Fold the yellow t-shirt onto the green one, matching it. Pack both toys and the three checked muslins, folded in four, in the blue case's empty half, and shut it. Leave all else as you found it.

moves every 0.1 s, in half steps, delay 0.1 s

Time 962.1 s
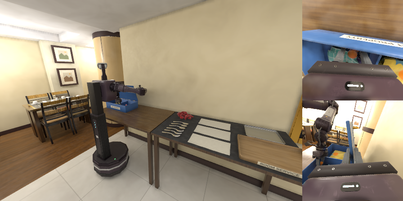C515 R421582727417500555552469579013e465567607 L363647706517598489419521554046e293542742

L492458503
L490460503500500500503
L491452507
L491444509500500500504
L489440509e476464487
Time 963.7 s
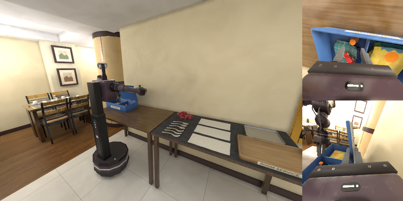C515 R421582727417500555552469579013e465567607 L359620709518598489419521554050e278528737

L485406488500500502508
L487406488e477464477
L487406488e473464474
L485408488e475470474
L487414488e481474479
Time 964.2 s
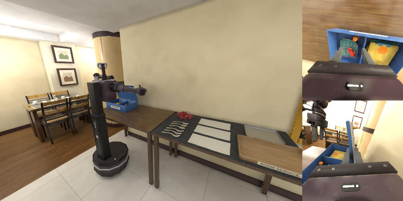C515 R421582727417500555552469579013e465567607 L356594706517598489418521554058e270519730

L493446493e491484489
L496482497500500500503e499494496
L498498498
hold
hold
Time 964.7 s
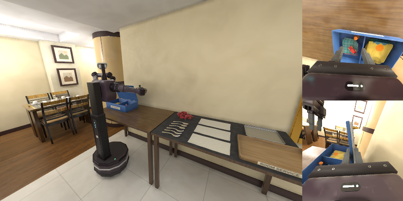C515 R421582727417500555552469579013e465567607 L354585705517598489418521554058e268517728

hold
hold
R493502489505500497500
R487506480511500493500
R478512469517500490500
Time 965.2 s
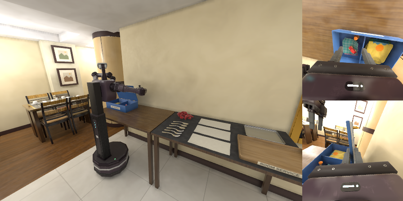C515 R420583725417500555552465578013e465567605 L354585705517598489418521554061e268517728

R473518460522500487500
R472524456524500485500
R472526456524500483500
R471530458526500483500
R473534460526500483500
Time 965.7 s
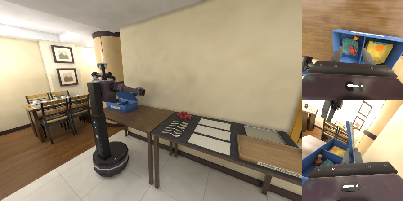C515 R412590714417500556545440567013e464567596 L354585705517598489418521554061e268517728

R475536460526500483500
R475538462526500483500
R477542465525500481500
R478544467527500481500
R480546469526498483500
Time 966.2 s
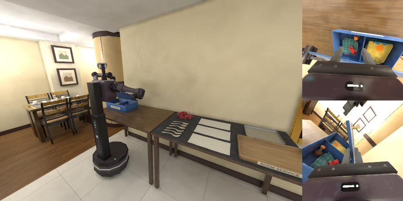C515 R406602704417500556532419549013e463567590 L354585705517598489418521554061e268517728

R482546471524498483500
R485546476524500485500e499506504
R487544478524500485500e501504510
R488540482522500487500e501506510
R490538486518500488500e499512508
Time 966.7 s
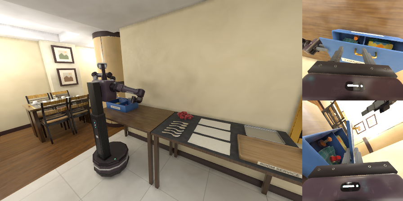C515 R402615698417500555519406528013e463569591 L354585705517598489418521554061e268516728

R491536489516500488500
R495530491515500490500
R497526490513500492500
R502524488511500493500
R506520489509500493500
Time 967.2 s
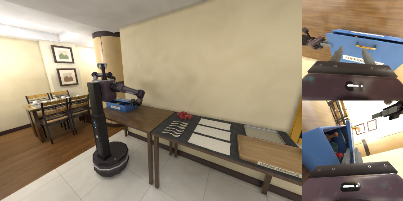C515 R401624695417500555510402515013e462572592 L354585705517598489418521554061e268516728

R508516489509500495500
R508514489509500495500
R508514489507500495500
R505512491506500497500
R505510495505500497500
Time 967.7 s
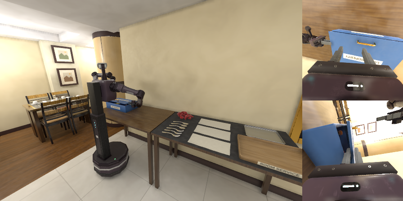C515 R403629693417500556505400508013e462573592 L354585705517598489418521554061e268517728

R503506496503500496500
R500502498502500498500
R498500498502500500500
hold
R498498498
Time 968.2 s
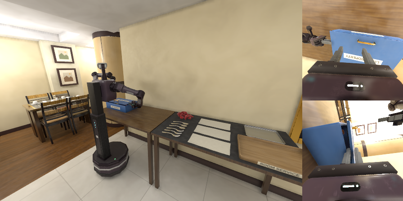C515 R403630693417500556503400506013e462573593 L354585705517598489418521554061e268517728

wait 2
R501498496
R503498494
R505498495
R505498495
R505496495
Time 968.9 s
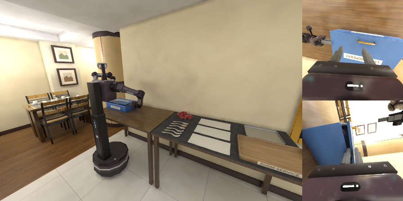C515 R404631692417500556503400506013e462573592 L354585705517598489418521554061e268517728

R505498495
hold
R503498496
R503498496
R503498496502500500500
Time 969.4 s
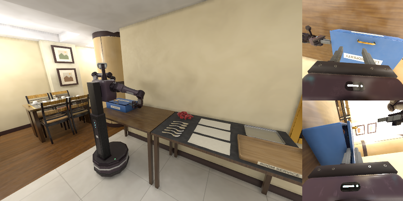C515 R405630691417500556504400506012e462573592 L354585705517598489418521554061e268516728

R501500496
R501500496
R503500496
R503500496
R501500496
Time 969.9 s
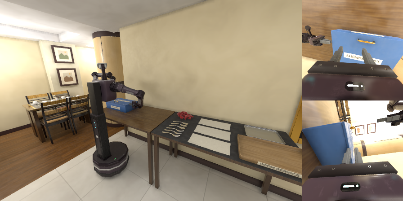C515 R406631691417500556504400505012e462573591 L354585705517598489418521554061e268517728

R505500495500500498518
R523500483
R540498471500500500533
R547498466
R547498466500500500529
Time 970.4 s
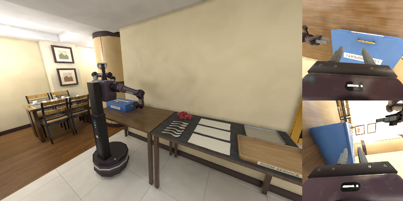C515 R414631685417500556503400505045e462570587 L354585705517598489418521554061e268517728

R545500468
R540500473
R524498483
hold
hold
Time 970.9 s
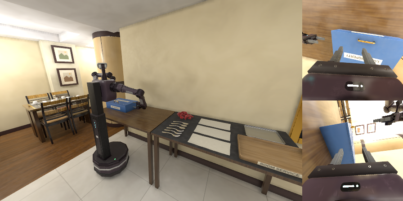C515 R423631679417500556503400505060e461568584 L354585705517598489418521554061e268517728

hold
hold
hold
R498498502
hold
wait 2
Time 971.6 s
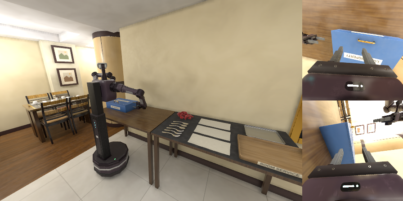C515 R423631680417500556503400505060e461568584 L354585705517598489418521554061e268517728

B497500500
B488500500
B475500500
B463500499
B452500499
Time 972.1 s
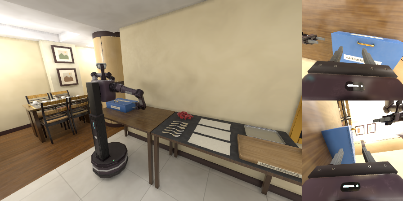C515 R418631672417500556503400505060e456568575 L349585697517598488418521554061e262517719

B445500499
B440500500
B439501500
B441501499
B446500499
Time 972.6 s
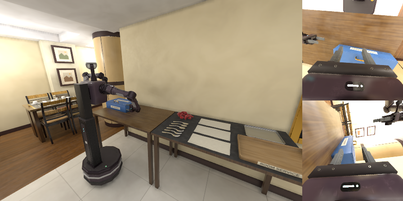C515 R399631644417500556503400505060e437568548 L331585669517598489419521555061e245516693

B452500499
B461500500
B473500500
B486500500
hold
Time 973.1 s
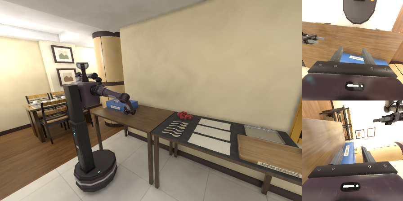C515 R389630628417500556503400505060e427568533 L320584653518598489419521555061e235516677

hold
hold
hold
hold
hold
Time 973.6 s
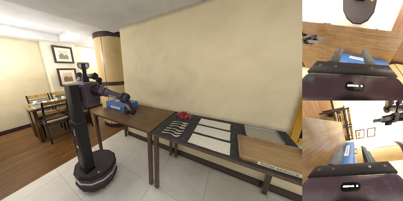C515 R389631628417500556503400505060e427568533 L321585654517598489419521555061e235517677

hold
hold
hold
hold
hold
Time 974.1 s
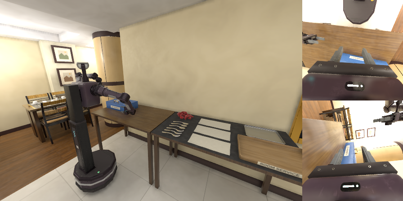C515 R389631629417500556503400505060e427568533 L321585654517598489419521554061e235517677

hold
hold
hold
hold
hold
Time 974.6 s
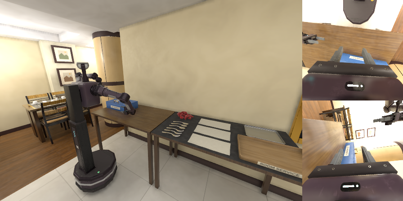C515 R389631628417500556503400505060e427568533 L321585654517598489419521554061e235517677

hold
hold
hold
hold
hold
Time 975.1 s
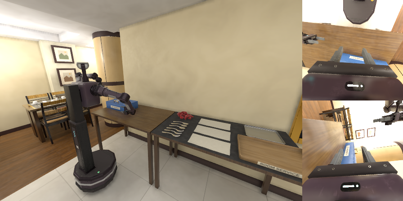C515 R389631628417500556503400505060e427568533 L321585654517598489419521555061e235517677

done
